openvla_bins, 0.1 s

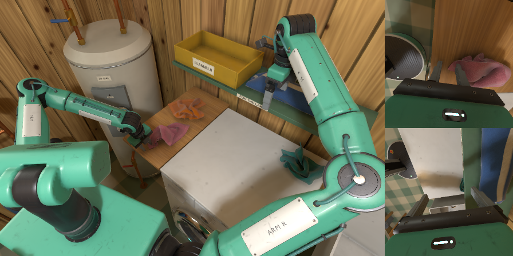R 263 -103 698, 5 67 75, 65 -58 48, 110. L -229 89 1099, 14 55 83, 64 -69 34, 34. Base. Camera 899, -3 -66 -75

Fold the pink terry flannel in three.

128 128 128 128 128 128 254 130 127 129 128 128 128 80 128 128 128
